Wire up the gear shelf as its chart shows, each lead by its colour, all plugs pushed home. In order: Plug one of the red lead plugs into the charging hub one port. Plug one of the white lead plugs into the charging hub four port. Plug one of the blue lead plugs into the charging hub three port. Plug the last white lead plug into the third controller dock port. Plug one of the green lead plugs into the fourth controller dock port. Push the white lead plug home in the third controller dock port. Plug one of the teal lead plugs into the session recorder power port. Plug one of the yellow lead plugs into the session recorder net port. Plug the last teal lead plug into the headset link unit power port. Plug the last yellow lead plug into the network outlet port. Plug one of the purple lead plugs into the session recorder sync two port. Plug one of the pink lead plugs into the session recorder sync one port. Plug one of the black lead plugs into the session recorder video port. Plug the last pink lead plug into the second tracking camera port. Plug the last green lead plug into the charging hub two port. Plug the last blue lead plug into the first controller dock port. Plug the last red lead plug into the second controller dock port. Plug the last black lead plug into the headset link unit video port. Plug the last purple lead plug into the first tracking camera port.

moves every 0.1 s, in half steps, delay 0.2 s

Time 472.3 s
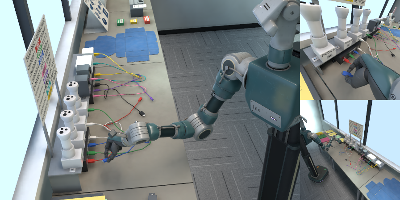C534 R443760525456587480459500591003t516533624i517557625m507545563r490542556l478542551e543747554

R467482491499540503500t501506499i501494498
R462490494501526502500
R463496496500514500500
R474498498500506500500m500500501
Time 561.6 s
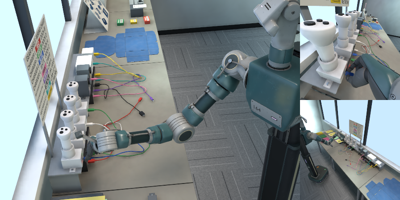C534 R422755523451587497497501600000t513536623i516558625m507545563r490543556l478542551e520731533

R494502494499504503500
hold
hold
R492500496500500500500
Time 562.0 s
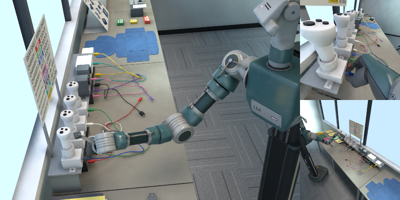C534 R422755522451587500501501600000t513536623i516558625m507545563r490543556l478542551e519730532

hold
R493502497
hold
Rt510529487i507470484
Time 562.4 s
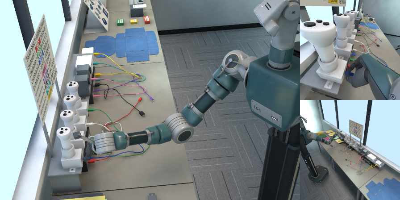C534 R422755522451587500502501600000t514536623i516558625m507545563r490543556l478542551e519729531

R496504498
R496504498498496501500t510528487i506471485
R499504498
R500502500500496500500
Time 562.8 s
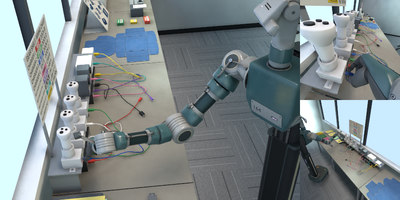C534 R422755522451587500501501600001t514536624i516558625m507545563r490543556l478542551e519729531

R500500500501496502500
R501498502501494502500t507527488
R503498501
R503498501500496500500
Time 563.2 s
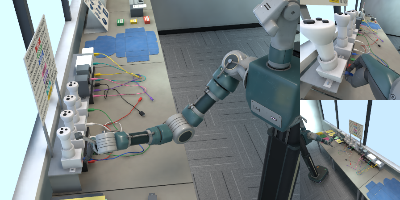C534 R422756522451587498498501600001t517535624i516558625m507545563r490543556l478542551e520731532

hold
hold
R503498501
R503500501498498501500t504522491i505477489
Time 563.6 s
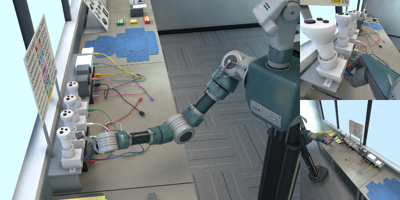C534 R423756522451587497496501600001t518535624i516558625m507545563r490543556l478542551e521732534

Rt503518493i503481492
R504500502500498500500t503515495i503484494
Rt502513496i502486495
Rt500508498i501492497
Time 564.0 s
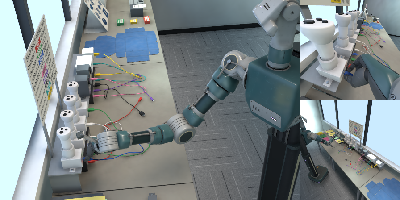C534 R423756522451587496495501600002t518535624i516558625m507545563r490543556l478542551e521732534

Rt498504499i500496499
Ri501497499m500500502r500500501l500500501
Ri500497499r500499502l500499502
Rt500505499m500500503r500499503
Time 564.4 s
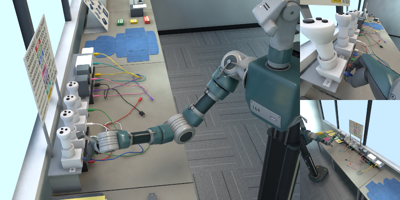C534 R423756523451587496494501600003t517533624i516558625m507545563r490543556l478542551e521732534

Rt500504499
Rt500502500i500498500m500500501r500501500
Rt500499500i501500500m500500498r500501498l500501499
Ri500501500m500500498
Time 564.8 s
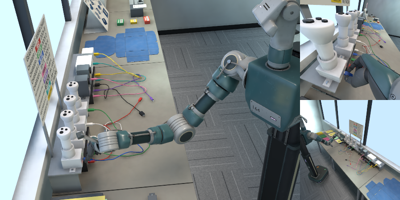C534 R423756523451587496494501600004t517533624i516559625m507544566r490542559l478541553e521732534

Rt500498500i500502500
Rt500498500i499503500
Rt500496500i499504500
Rt499494500i499507500m500500502r500500503l501498503
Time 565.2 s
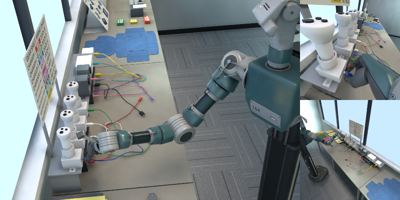C534 R423756523451587496494501600006t516531625i516560625m507544564r490542557l478542552e521733534

Rm500499507r500500504l500499503
Rt499497500r500499503l501498505
Ri500502500m499500503r500499502l500500503
Rm499500502r500498504l500500503
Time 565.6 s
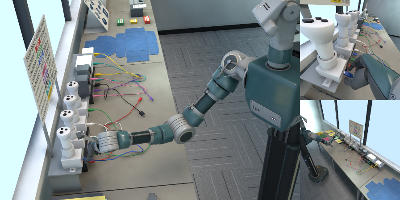C534 R423756523451587496494501600015t516525625i515567625m507544568r490542560l478540554e521733534

Rm500499503l500500502
Rr500499503
Rm500500502r500500502l501500501
Rm500501502r500500502l501500501
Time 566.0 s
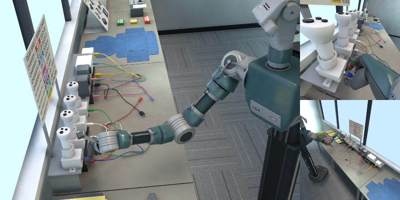C534 R423756523451587496494501600016t515525625i515569625m506543572r490540564l478540558e521732534

R502496499
R504492499l500499501
R507486500
R513480501
R517476501
R533474502
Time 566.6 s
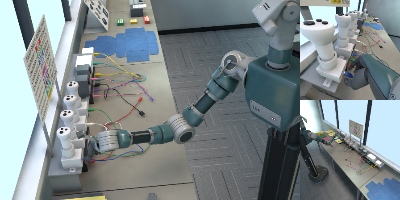C534 R423755522451587496494501600016t515525625i515569625m507543574r490540566l478539560e521732534

R550476503
R567480503
R577488504e538532525
R574496503
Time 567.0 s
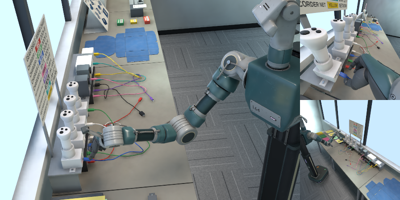C534 R430750523451587496494501600016t515525625i515569625m507543574r490540566l478539560e524735536

R565498504
R553500503
R543500503
R527500501
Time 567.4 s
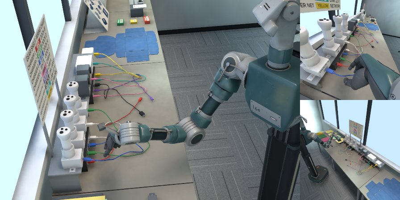C534 R445748524451587496494501600016t515525625i515569625m507543574r490540566l478539560e533742540

hold
R504498499
hold
hold
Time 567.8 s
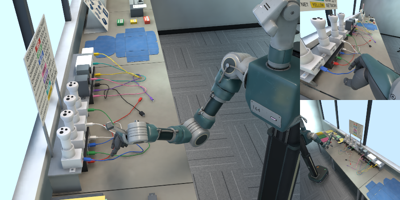C534 R450748524451587496494501600016t515525625i515569625m507543574r490540566l478539560e537744542

Rt500498500i500503501
Rt499489502i499513502
Rt499476501i499526501
Rt500468499i500531498
Rt501473497i501523496
Ri501512497
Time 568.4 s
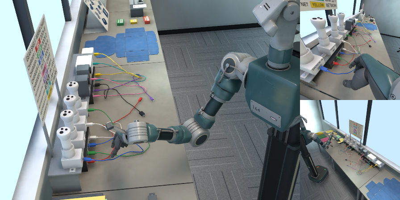C534 R450748524451587496494501600034t515514626i514582628m507543574r490540566l478539560e537744542

hold
hold
hold
R499502498501500502500t499509502i500497501
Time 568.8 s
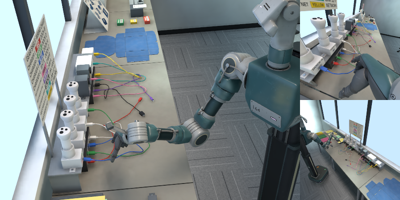C534 R450748524451587496494501600071t515488623i515605624m507543574r490540566l478539560e537744542

R494504499503500501500t499515502i500492502
R492504498t500516499i500487501
R492504498t500512494i500486497
R492504498t500510488i500489493
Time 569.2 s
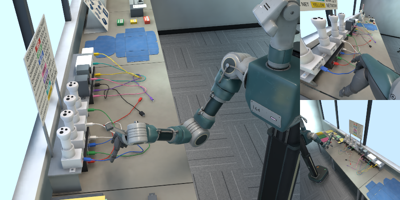C534 R450749524451587497494500600063t515495624i515602625m507543574r490540566l478539560e537744542

R492502498t501511484i500489486
R493502500t501510488i501489486
R493504500t501513493i501489490
R491504501501500502500i502490495
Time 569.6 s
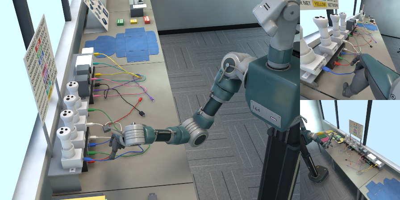C534 R447750524451587497494500600037t516512614i515584618m507543574r490540566l478539560e535743541

R490504499t501512499i501491499
R492504498i501489500
R492504498498498501500t501505500i500495500
R493504500t501502500i501495500
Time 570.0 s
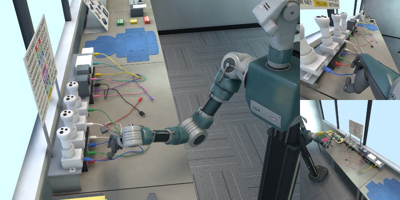C534 R445751524451587498494499600017t517525607i517571608m507543574r490540566l478539560e535743541

R491502501t499494500i500498499
R490502499t500498499i501495498m500500498r500500498l501500498
R492502498t500501500i500499500m499500500r500501500l501500500
R492502498t500501500i500499500r500501500
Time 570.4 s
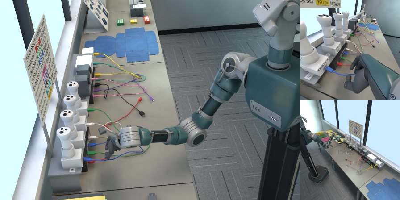C534 R442752524450587497493500600009t517529607i518564608m507543574r490540566l478539560e534742540

R490500499t500503499i500498500m500500499r500500499l500500499
R478502500t500500499i500501500m500500501r500500501l500500501
R467504498t500502500
R472502497r500500501l500500501
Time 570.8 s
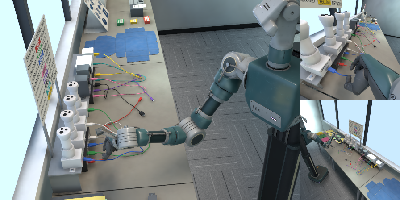C534 R440753524450587497493500600009t517529606i518562607m506543574r490541566l479539559e532741540

R486500497
hold
R503498501
hold
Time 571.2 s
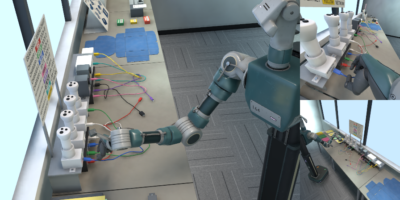C534 R434754523451587497494500600007t517531606i518563607m506543575r490540566l479539560e529739538

hold
R493510497
R482522495501500502500
R476532497e486490500
R479534497
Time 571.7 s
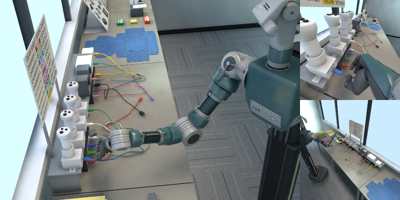C534 R433755523450587497494500600007t517531606i518563607m506543575r490540566l479539560e529739538

R488524501
R499514498
hold
hold
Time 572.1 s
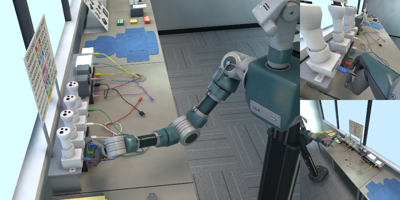C534 R428762523450587497494500600007t517531606i518563607m506543575r490540566l479539560e527737537

hold
R500500500t500504500i500496500
Rt500505500
Ri500495500
